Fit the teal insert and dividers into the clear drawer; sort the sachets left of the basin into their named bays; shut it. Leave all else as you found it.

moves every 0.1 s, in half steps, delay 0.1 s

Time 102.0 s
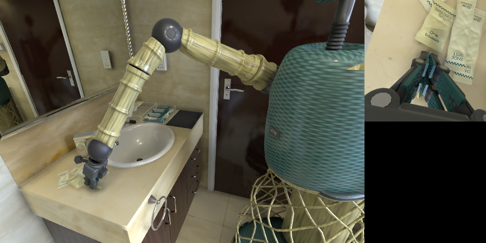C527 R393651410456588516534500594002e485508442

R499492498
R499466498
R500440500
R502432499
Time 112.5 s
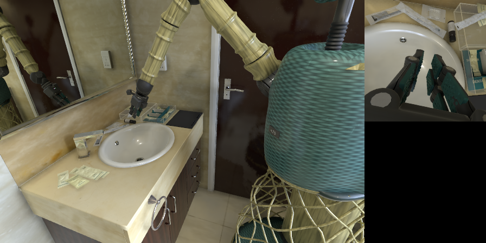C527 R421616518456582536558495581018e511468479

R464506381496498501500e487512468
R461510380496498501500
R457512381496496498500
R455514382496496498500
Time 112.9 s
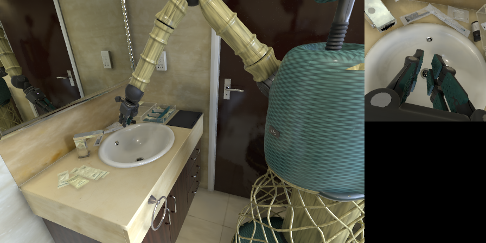C527 R412616487456583534557497582018e508470469

R453520383496496498500
R451522387496494498500e464542484
R450522386493494497500e461546486
R450524388493496497500e461550476
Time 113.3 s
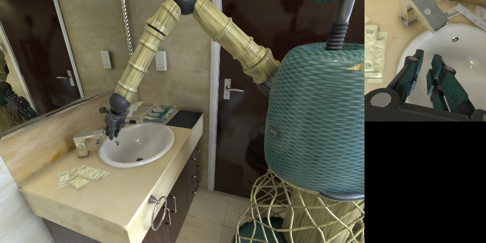C527 R402621461457585531555497584018e501478464

R452524392496496498500e463552472
R457520398496494498500e467550472
R466514414e476540473
R475508434496498501500e484530477
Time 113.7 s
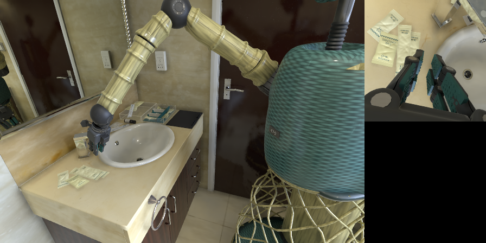C527 R392626437459587527552499585018e493490458

R484504457
R494502482
hold
hold
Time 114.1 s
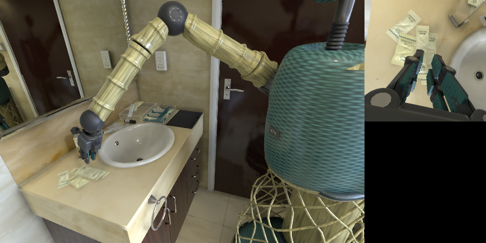C527 R388627427458588525551500586018e490495454

hold
hold
R484514492500500500482
R465532486500498500500
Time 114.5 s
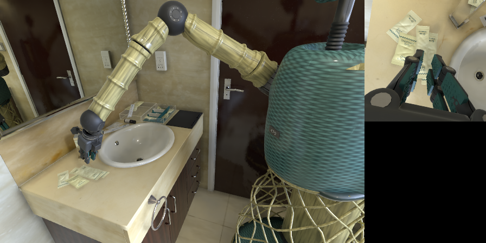C527 R388627427458587525551500586018e490494454

R448554478
R437566474
R440570474500498500500
R449570477
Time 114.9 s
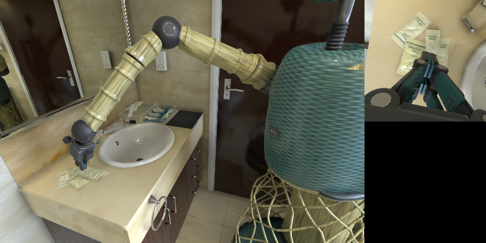C527 R378638423459588524550500586000e483509451

R471558487
R493542490
R515520477
R532506462e509488474
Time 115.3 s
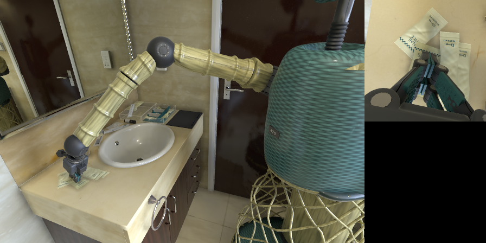C527 R371651419459588524550500587000e478524448

R537504456e509486471
R532504462e509488471
R520504476e506494481
Re502500496
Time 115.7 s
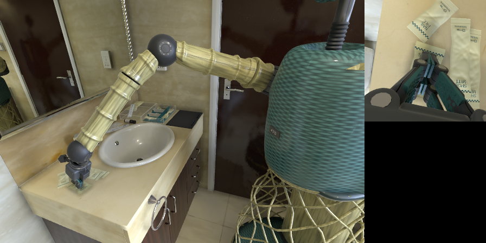C527 R377651411458587524550500587000e480520442

hold
hold
hold
R500482500500500500540
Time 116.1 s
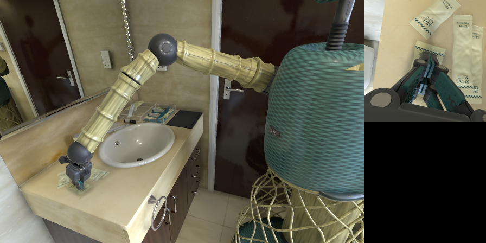C527 R378651410458588524550500587000e480520442

R503458500500500500540
R506432498500500500540
R514426495500500500540
R515438497500500500532
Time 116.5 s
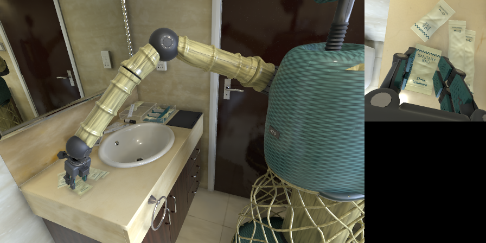C527 R379643410458588523550500587046e482514443

R510458497
R504478499502500499500
hold
hold
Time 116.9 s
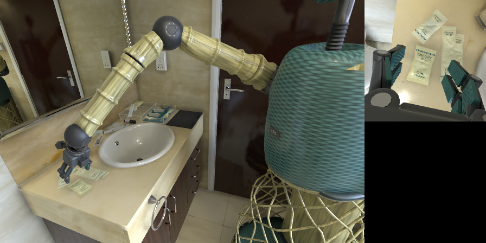C527 R381633409458588524549500587078e486506444

hold
R492524506500500500494
R483552510e481542504
R479572512e476556497
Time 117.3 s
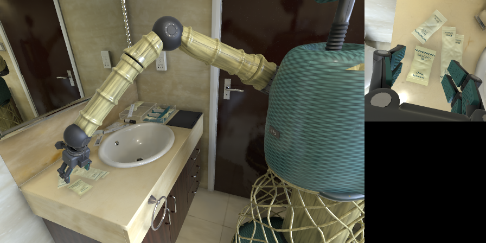C527 R381634410458588524549500587074e485508444

R483572510e480554492
R493558505500502503500e486544490
R498538501e491528491
R502520499e497514495
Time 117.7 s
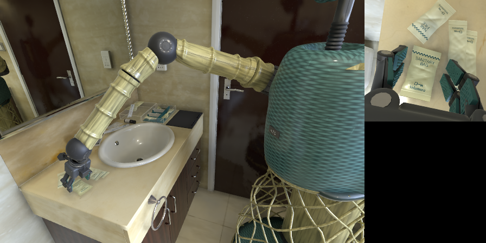C527 R377649412458588524550500587072e480520443

Re500502497
hold
hold
R500502500500498500460
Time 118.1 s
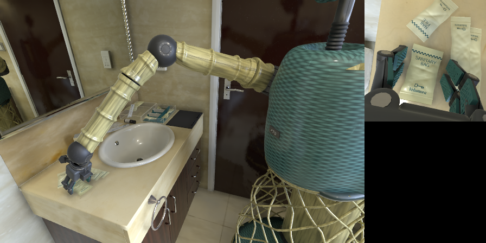C527 R377652412458587524550500586073e480521442

R500500500500498500460
R499498498500500500460
R498502497498500501490
R499504498498500501490
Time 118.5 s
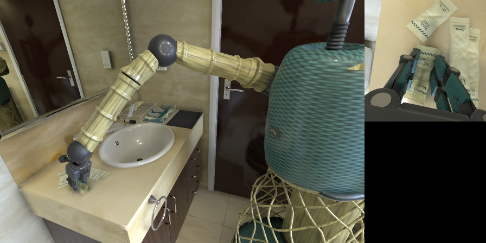C527 R377651412458587525550499587029e480521442

R500504500498500501490
R501506502500500500490
R500508500500500500490
R500506500500500500490
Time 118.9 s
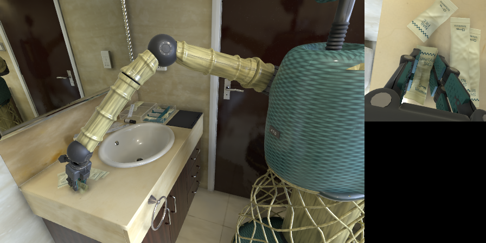C527 R377651412458587524550500587028e480521442

R500506500498500501490
R499506498498500501490
R499506498500500500491
R499506498500500500495
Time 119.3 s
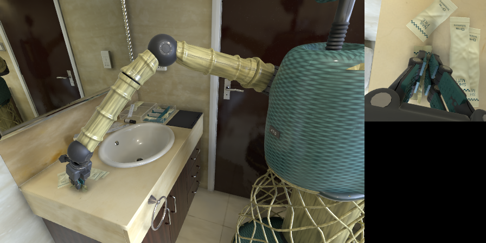C527 R377651412458588524550500587009e480521443

R499506498498500501495
hold
hold
R499500498
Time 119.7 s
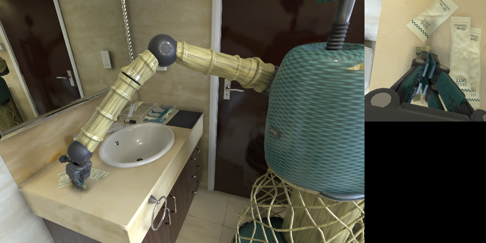C527 R377651412458588524550500587002e480521443

R499490498
R500464500
R500440500
R500432500
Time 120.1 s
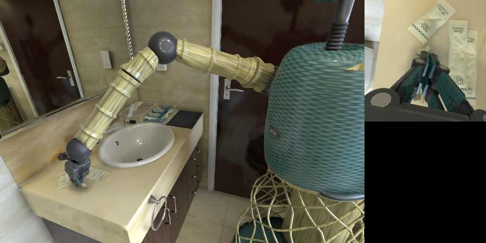C527 R377648412458588524550500587002e481518443

R501444502
R498470501
hold
hold
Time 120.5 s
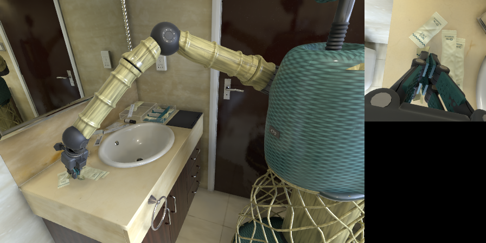C527 R377637412458588524550500587002e483511445

R502500499
R502494499
R501472502
R505450511
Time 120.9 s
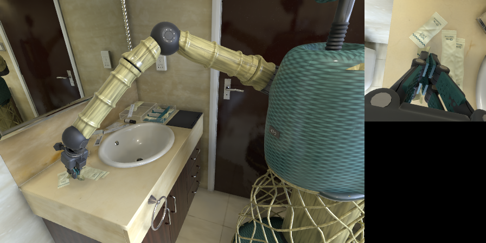C527 R377636412458588524550500587002e483511445

R521438539497500502500
R536436568493500505500e533418563
R550446590490500507500
R558460599486500508500
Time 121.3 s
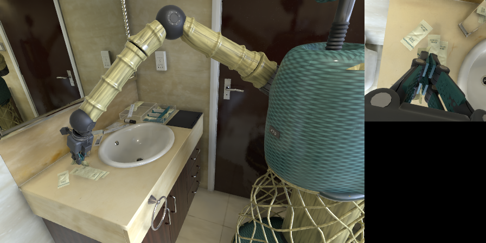C527 R382623422455587521550505587002e488498453

R562464601486500508500
R563464602487500507500
R563466602486500505500
R561470602486500505500e555440559
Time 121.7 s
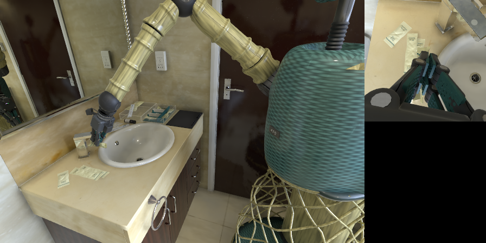C527 R396615445450586512549517586002e500479466

R557474607489500505500e555446542
R553478605491500504500e550454511
R543486587495500503500
R532492573498498504500
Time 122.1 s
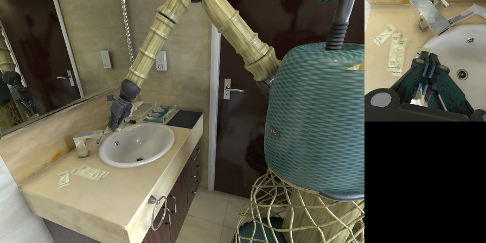C527 R408609468446584504547527584002e512467473

R525496563500498503500
R526498575500498503500
R530502604501494504500
R531506618503492505500
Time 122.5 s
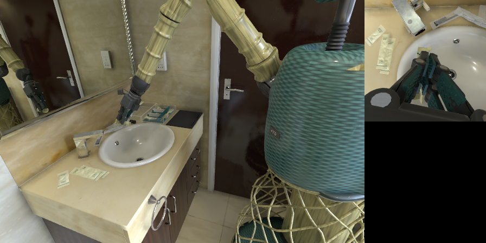C527 R414608485444583501544529585002e515465457

R526510619505492504500e481512536
R525512617507492503500e480514554
R526516622508492501500e481516563
R524518620509492499500e481518570
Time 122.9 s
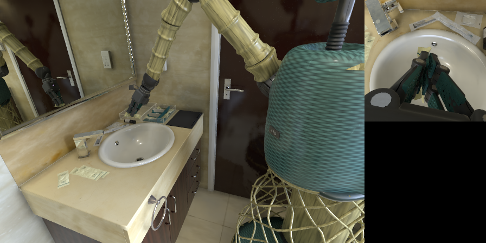C527 R420610512441581500537527589002e511467464

R523518619508492494500
R523518619507494493500
R526518619509494491500
R528518618509494489500
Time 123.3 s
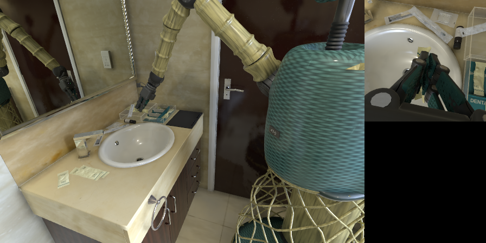C527 R425615539445583501533521592002e508471481

R531518618507496485500
R528518618506498484500
R529518619507498483500
R527520621509496481500
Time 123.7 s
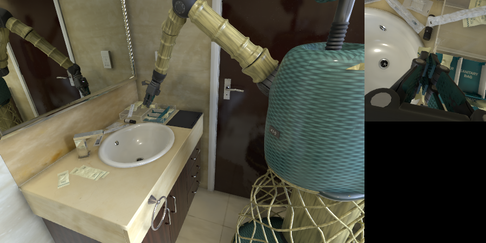C527 R432619565455589504532512594002e502479491

R526522619512496482500
R524532613511496485500
R522544603508496487500e476564559
R516560574503496490500e481562556
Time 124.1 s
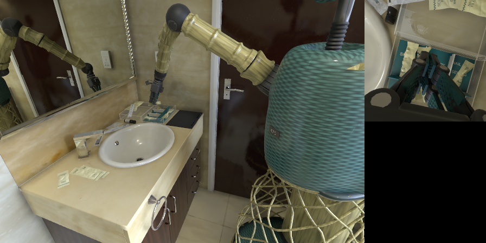C527 R437625591467594508529502596002e494493498

R506574533501498494500e478560535
R498574504500500497500e481552521
R494562495e487540519
R495544496503500508500e504514534
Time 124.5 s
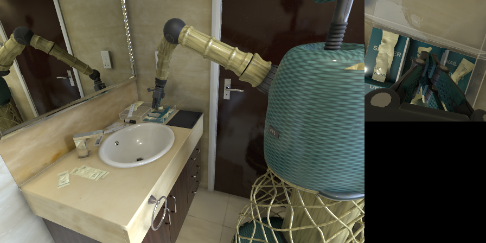C527 R438641599471595508528500596002e489507507

R493524497507500520500
R497514500509500526500
R502510499507500524500
R502506496504500517500
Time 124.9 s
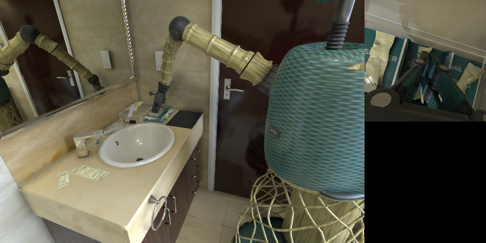C527 R437647599458590513528500596002e495505519

hold
hold
hold
hold
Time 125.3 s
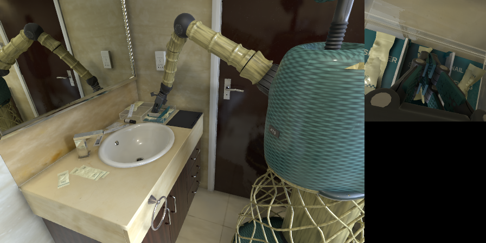C527 R437648599454588514528500596002e501501526

hold
hold
hold
hold
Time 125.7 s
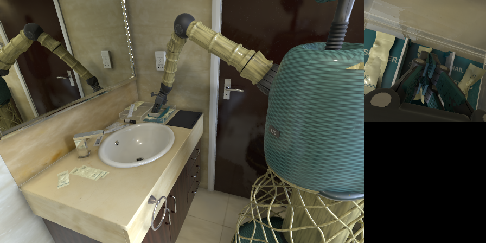C527 R437648599454588514528500596002e501501527

R500498497501500502500
hold
R500498500500500500530
R500498500
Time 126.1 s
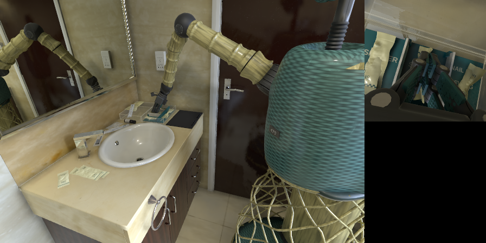C527 R437648598453587514528500596002e501501527

hold
hold
hold
hold
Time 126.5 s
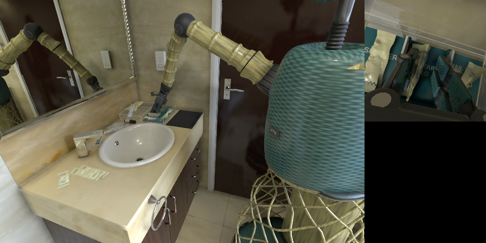C527 R437647598454588514528500596036e501501527

R499488498
R500464500
R498434494e510458469
R497406482500502500500
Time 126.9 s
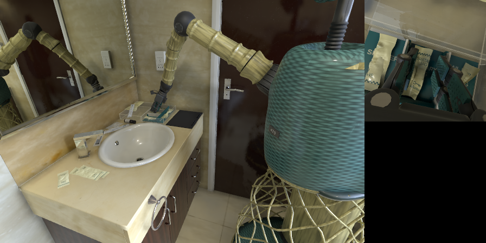C527 R437642599454588514528500596036e501499525

R490404455498506501500
R481426418500512503500
R475452390499518506500e507448421
R473468379497520507500e509456430
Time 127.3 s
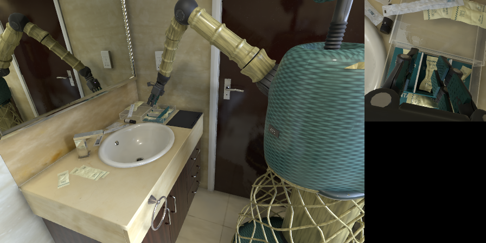C527 R434625586453587516534501594036e503486510

R471478381496520508500e504466430
R467486386495520506500e500474424
R465492385495518506500e496482412
R466486380496518505500e495486403
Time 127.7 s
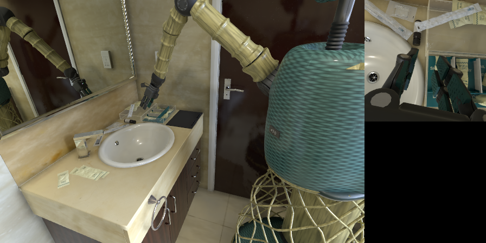C527 R427620560451584521548507587036e505477494

R469482377496518505500e500486407
R467480378495516503500e506484419
R468484383496516501500e514480441
R466484384497516502500e521476470
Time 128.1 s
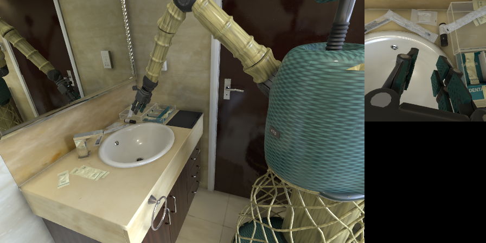C527 R420617533451583525559511580036e504475473

R465482382497514500500e524476495
R466480380496514498500e520480508
R463482384496512498500e513488511
R459486384498512497500e501498504
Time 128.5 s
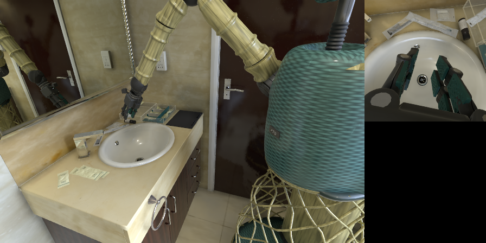C527 R413614511454584529567512573036e509470468

R457490385499510496500e491508494
R453494383499510496500e482518481
R450502386499510496500e473530473
R446512391499510496500e466542466
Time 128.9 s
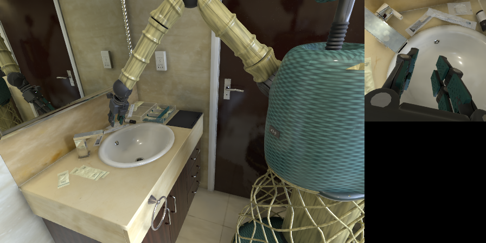C527 R402611482460586533575510566036e507472466

R442518394500508497500e459552460
R438522397500508497500e456558455
R436526396500508497500
R435532399502508496500
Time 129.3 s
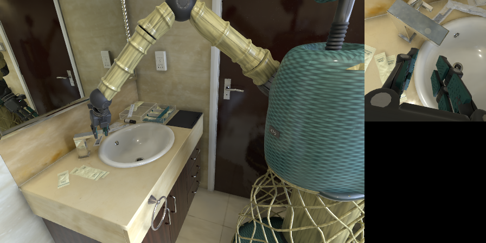C527 R389616458465587536580507560036e498483457

R435534402502506496500
R434534404502506496500
R436532408502506496500
R442528416503506498500
